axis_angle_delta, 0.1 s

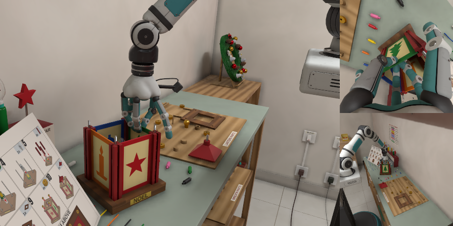R 553 339 176, 0 2 -100, 39 92 2, 4, tips 0 -8 146, 89 -29 145, 7 8 147, -7 8 147, -97 -32 142. Base. Camera 155 1086 526, 36 -87 -34, -91 -40 6

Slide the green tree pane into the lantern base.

position: 0.0 0.0 -0.2; rotation: -0.76 0.57 0.30 0.1; gripper: 0.3; thumb: 0.0 0.1 -0.1; index: 0.0 0.0 0.0; middle: 0.0 0.0 -0.1; ring: 0.1 0.0 -0.1; little: -0.2 0.0 0.0
base: 0.0 0.0 0.0
